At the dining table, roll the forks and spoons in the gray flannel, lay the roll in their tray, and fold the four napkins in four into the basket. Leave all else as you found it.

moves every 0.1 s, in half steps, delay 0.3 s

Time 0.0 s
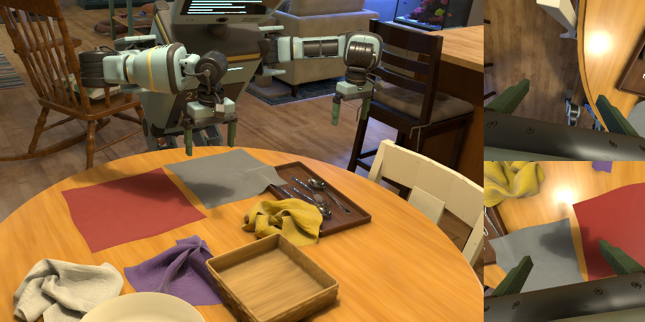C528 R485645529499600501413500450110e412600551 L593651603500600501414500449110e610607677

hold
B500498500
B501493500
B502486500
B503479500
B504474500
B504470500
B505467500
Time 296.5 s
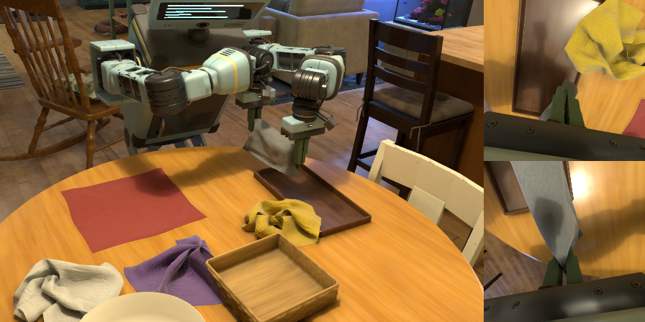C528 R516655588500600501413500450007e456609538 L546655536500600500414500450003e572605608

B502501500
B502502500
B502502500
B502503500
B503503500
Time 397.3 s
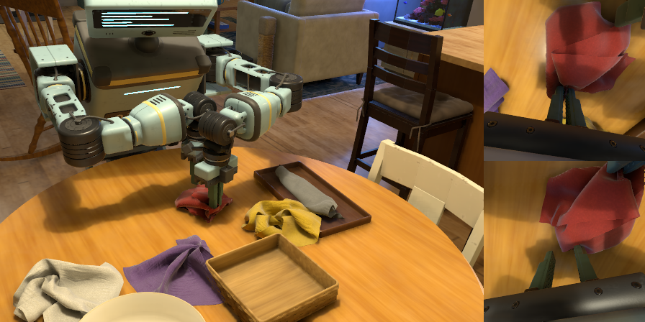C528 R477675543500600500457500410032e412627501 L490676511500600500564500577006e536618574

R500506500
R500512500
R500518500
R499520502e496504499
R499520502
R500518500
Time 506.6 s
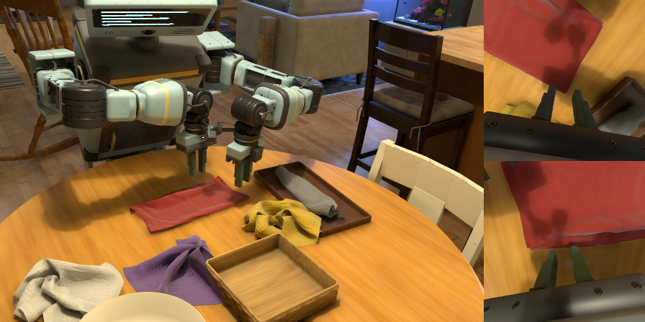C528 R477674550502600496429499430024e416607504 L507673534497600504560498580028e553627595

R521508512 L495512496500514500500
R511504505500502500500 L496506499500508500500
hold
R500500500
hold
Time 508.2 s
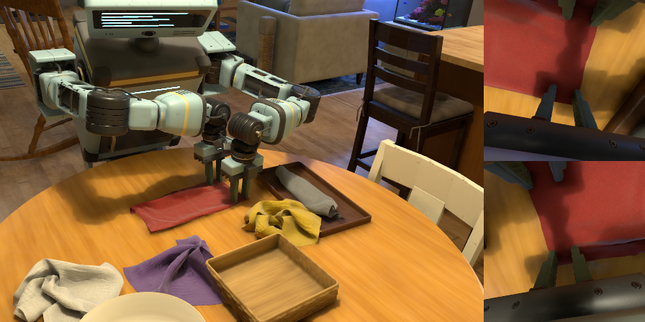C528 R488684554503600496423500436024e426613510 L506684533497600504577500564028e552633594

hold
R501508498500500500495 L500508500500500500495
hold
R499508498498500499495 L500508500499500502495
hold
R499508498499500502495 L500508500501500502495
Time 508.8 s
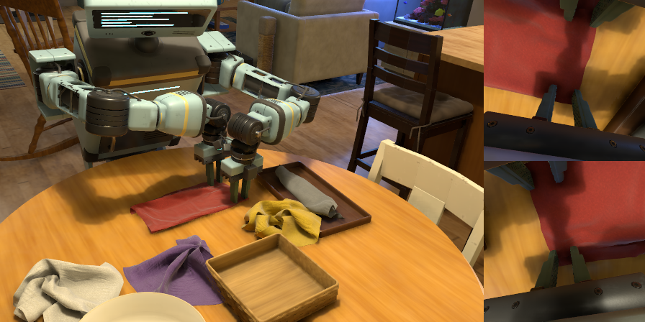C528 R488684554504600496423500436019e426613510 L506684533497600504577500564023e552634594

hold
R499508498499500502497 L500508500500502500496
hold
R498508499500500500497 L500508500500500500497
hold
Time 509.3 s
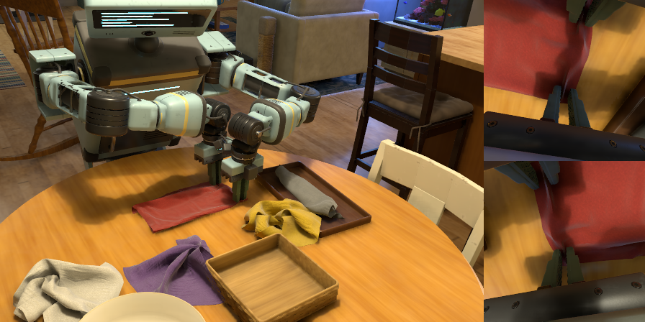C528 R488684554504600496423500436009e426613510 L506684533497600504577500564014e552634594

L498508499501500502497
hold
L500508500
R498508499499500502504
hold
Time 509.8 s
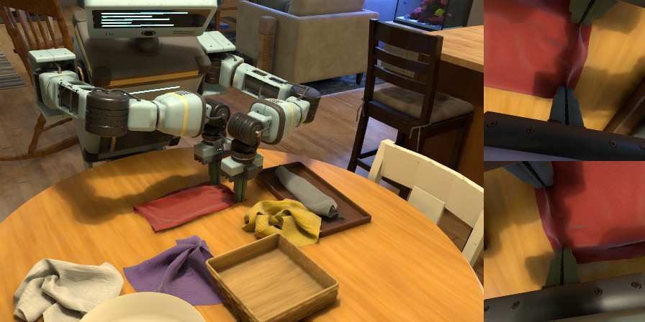C528 R488684554504600496423501436002e426613510 L506684533497600504577500563002e552634594

L500508500500500500504
hold
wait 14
R497488497 L499488498e501484498
R495468495500498500500 L495466495502498501500e496478491
R493444488500496500500 L493440488500494500500e496468486
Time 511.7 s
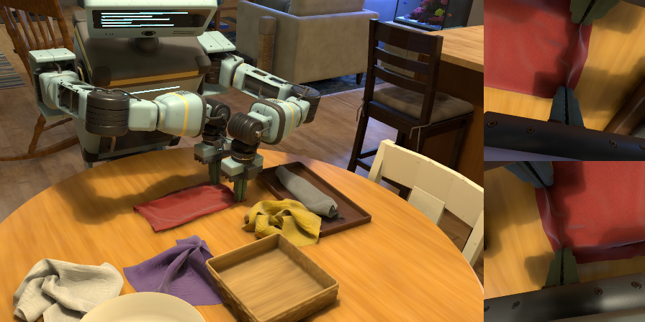C528 R488684554504600496423500436002e426613510 L506684533497600504577500564002e552634594

R488430484500492500500 L489428487500492500500
R485424479500490500500 L491422481500490500500
R484426475500488500500 L489426478500490500500
R484430468499488502500 L490428476500488500500e486454477
R483430466499488502500 L491430475500488500500e482438476
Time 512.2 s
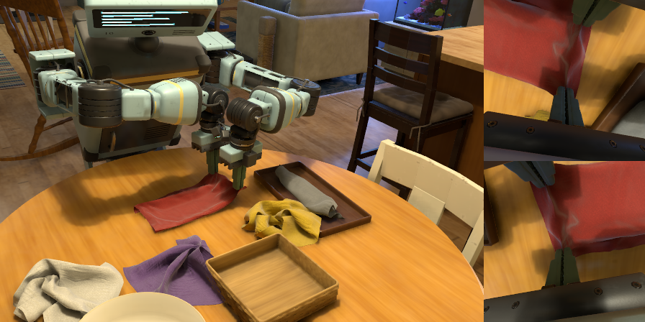C528 R487674552504600496425500434002e423607508 L505674531497600504575500566002e551627591

R483430464500488500500 L493432473500488500500e483444481
R484432462500488500500 L493432473500488500500e480444482
R482436460499484502500 L494436476500484500500e480438484
R485434458500480500500e483486495 L497434474500480500500e477444485
R485436458500476500500e469476493 L499436475500476500500e479452488
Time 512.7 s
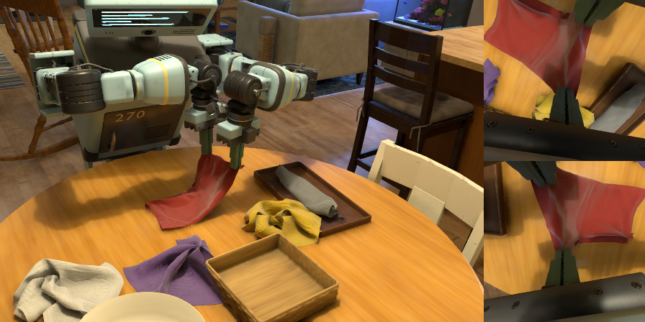C528 R482652542504600496434500425002e414598505 L502652524496600503567500575002e547614585

R486436454500472500500e468470495 L499436475500472500500e474444491
R486440453500470500500e470476496 L498440477500470500500e474448491
R487442451500472500500 L499440475500472500500e472458490
R488442447498472499500 L501442473500472500500
R488444445498470501500 L503444476500470500500
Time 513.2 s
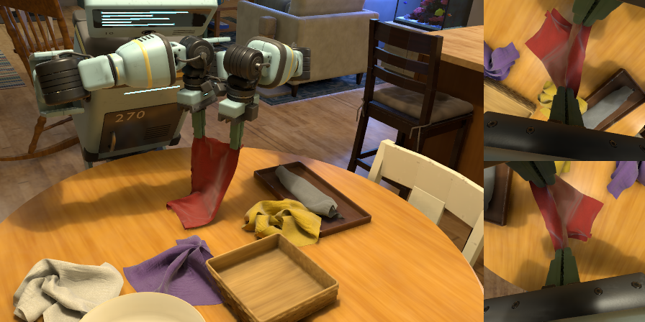C528 R478635531505600498451500413002e405592502 L502635517496600503549500587002e540599581

R492446446499468502500 L503448476500468500500
R498450448500466500500 L504450478498466499500
R500456448496466499500 L505458481496466501500
R503462451490466499500 L507462483492468500500
R504466455488466499500 L506466485490468497500
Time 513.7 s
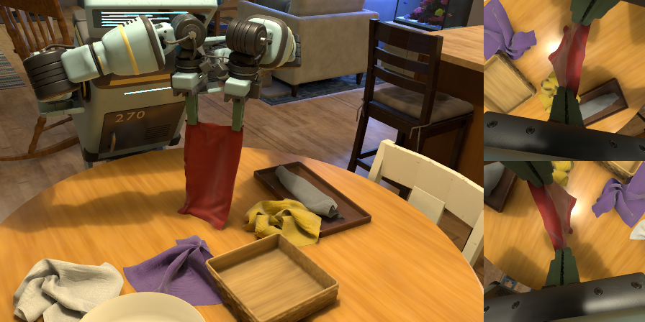C528 R475620516505600499477500403002e400588502 L502620510495600501522500597002e532590578

R506468458490468499500 L504466487490466497500e491474510
R506468456490468499500 L503470488490466499500
R508470457490466499500 L506472487490468499500
R512476456488466499500 L508476488490468499500
R515480454488466499500 L506480485490468499500
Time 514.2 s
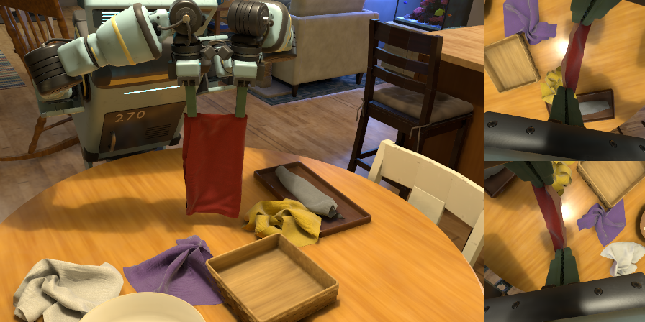C528 R476610504507600494508493401002e401586503 L504610506497600492491507599002e528584578

R517486453490468499500 L507486481490468499500
R521490448488468497500e512494508 L510492478490468497500
R529496440483472493500e509496507 L517496467485472494500
R534498437478478490500e507500504 L522500458478478490500
R533502441479484488500 L525502455479484488500
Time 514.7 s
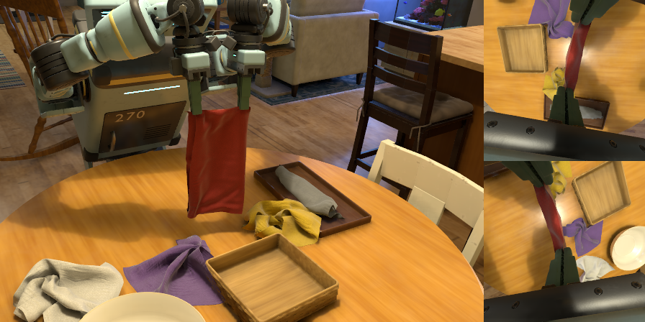C528 R480605491511599488537484409002e404584505 L505604502502599483463516591002e527580579

R529502448482486489500 L524502457482486491500
R524502457486490492500 L518502464487490494500
R519504470489494495500 L514504473491494495500
R511502484495496496500 L510502486495496496500
hold
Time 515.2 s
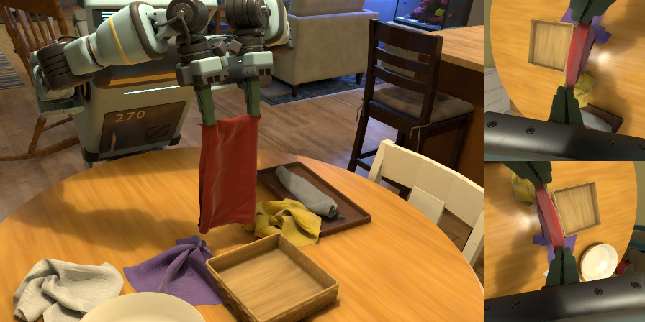C528 R488604476523594475551466421002e406584506 L511604491514594469449534579002e525580578

R500500500
hold
hold
hold
hold
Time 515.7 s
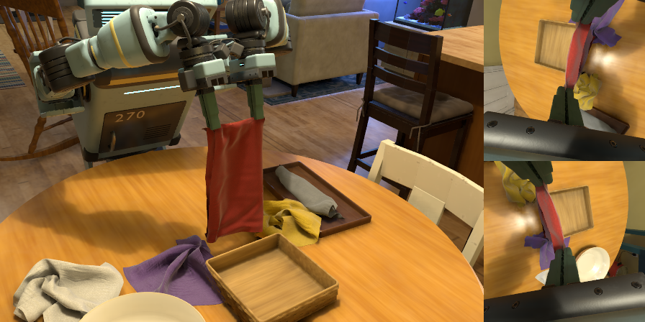C528 R490605473526593472552462423002e407585506 L513605489516593466448537577002e524581577

hold
hold
hold
hold
hold
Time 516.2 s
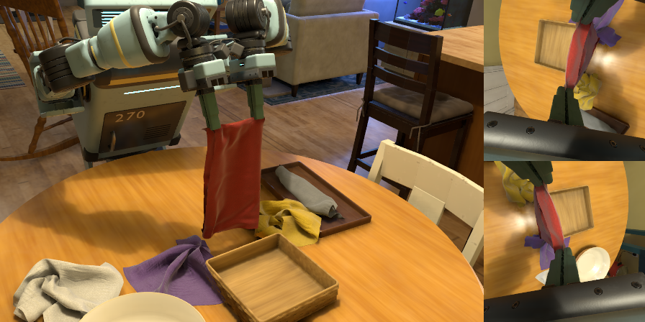C528 R490605473526593472552462423002e407585506 L513605489516593466448537577002e524581577

hold
hold
hold
hold
hold
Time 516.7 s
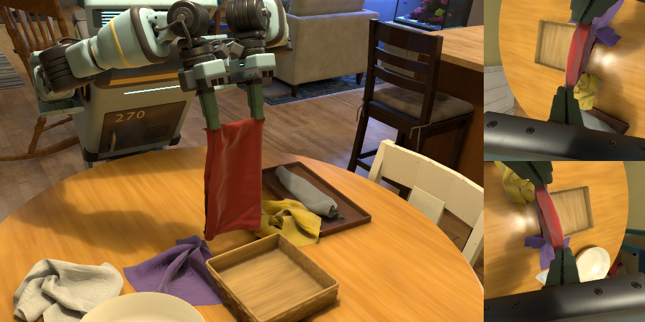C528 R490605473526593472552462423002e407585506 L513605489516593466448537577002e524581577

hold
hold
hold
hold
hold
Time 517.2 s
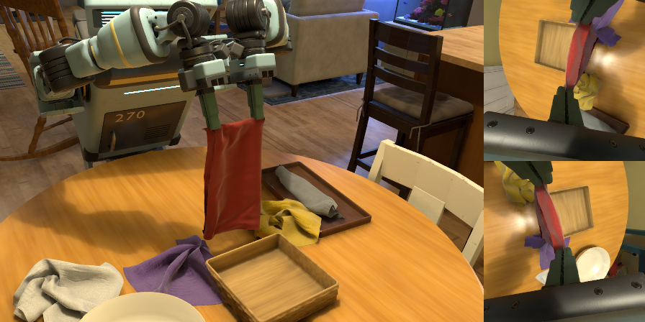C528 R490605473526593472552462423002e407585506 L513605489516593466448537577002e524581577

hold
R510498488496500499500 L508498488497500497500
R520496474493500496500 L520496474493500496500
R529496464491500495500 L529498464491500495500
R533496457490500493500 L533496457490500493500
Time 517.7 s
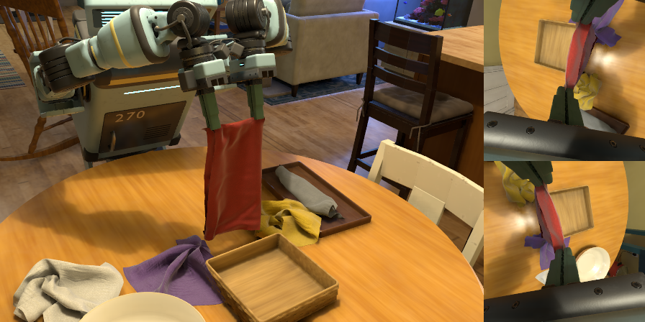C528 R490605473526592472551462423002e407585506 L513605488517592466449538577002e524581577

R536496454488500492500 L534496453488500492500
R534496453486500490500 L532498451486500492500
R531508455486500490500 L531508455486498490500
R528520460486500492500 L528522460488498490500
R518536472490500493500 L518536472490500493500
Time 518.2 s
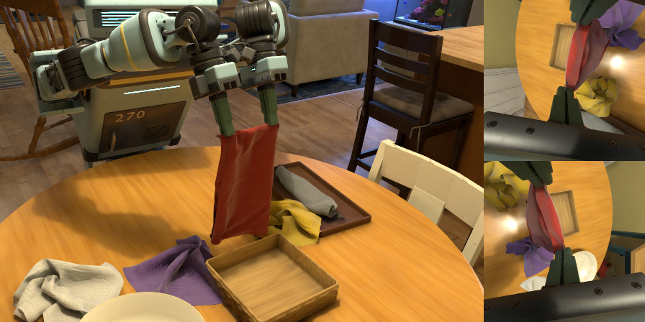C528 R498604462531588464549453427002e415586510 L521604478522588458451547573002e520582573

R511546484491500493500e471522471 L508546486491500495500
R504552493493500496500 L504552495493500496500e536516514
R503554497495500496500 L504554495493500496500
R507552490491500493500 L509552490491500495500
R511550482488500490500 L513550483488500492500
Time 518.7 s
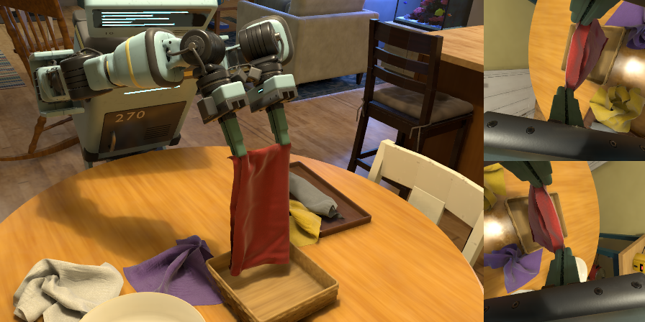C528 R504612455536582455545442432002e416591509 L526612470528582450454557568002e522588571

R515546475486500490500 L515546475486500490500
R518542472486500492500 L518542472486500490500
R521540470488498492500 L521538469486500492500
R523538469488500490500 L521538469486500492500
R522540467486500490500 L522540467488500492500
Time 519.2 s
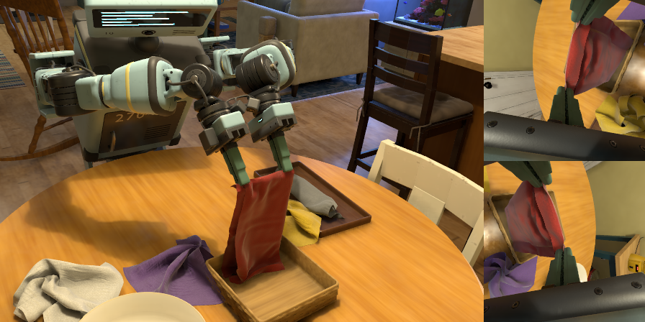C528 R506626451542574447541433438002e411599503 L529626466533574442459567562002e528594573

R522540467486500492500 L520538466488500492500
R520538466486500492500 L522538467486500492500
R520538466486500490500 L522538467486500490500e491524489
R520536466486500490500 L520536466486500490500
R519534468488500492500 L517534467488500492500
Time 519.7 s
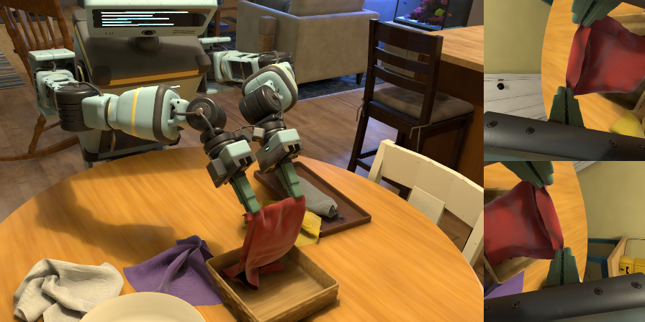C528 R512636442547564439536423447002e413607502 L535636457538564433464577553002e528602570

R519528470490500493500 L518530472490500493500
R517522476491500493500 L517524476490500493500
R512518480493500496500 L514518481491500495500
R508512486495500496500 L508514486495500496500
R505508491 L505504491
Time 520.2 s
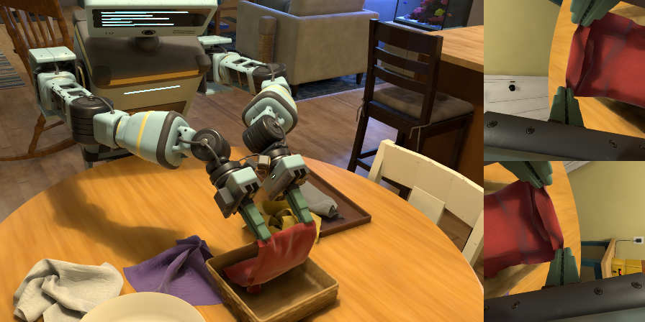C528 R517645434552553433530415456002e419615504 L540645449543553427471585545002e525609566

R501502498498500499500
hold
hold
hold
hold
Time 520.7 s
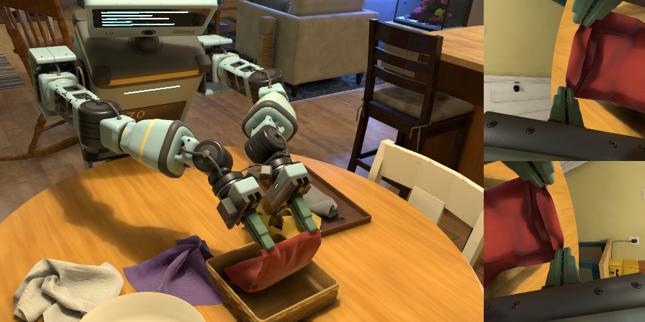C528 R519648431553550431528413459002e422618507 L542647447544550425473587542002e522613565

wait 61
R498484506502500501500 L496484505501500502500
R495466511505500504500 L492466512505500504500
R489448518509500507500 L491448518509500507500
R488442521510500507500e492452498 L488442521510500507500
R487438523510500507500e492452500 L487440525512500508500
R485438525512500508500 L485438525512500508500
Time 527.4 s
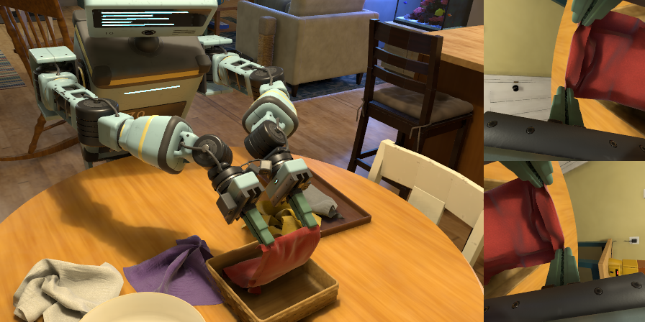C528 R518644432552552432529414457002e421616506 L541644448543552426471586543002e523611565

R484440527512500508500 L485438525512500508500
R484438527512500510500 L482440526512500508500
R484440527514500510500 L484440527512500508500
R484440527514500508500 L485440525512500508500e481460501
R482442526512500508500 L482440526514500508500e475460501
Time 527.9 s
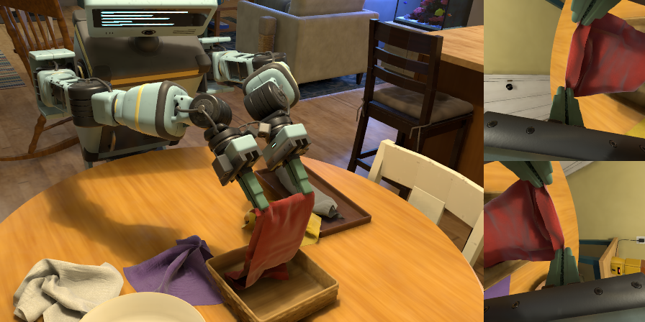C528 R514628439548562438535421449002e419605506 L537628454539562432465578552002e524601568

R480444528514500510500 L477442529514500510500e475462499
R476448535516500511500 L475448537516500511500
R473456546518500511500 L471458544518500511500
R465470552517502513500 L467470551520500512500
R460482555519500514500 L463482558520500512500
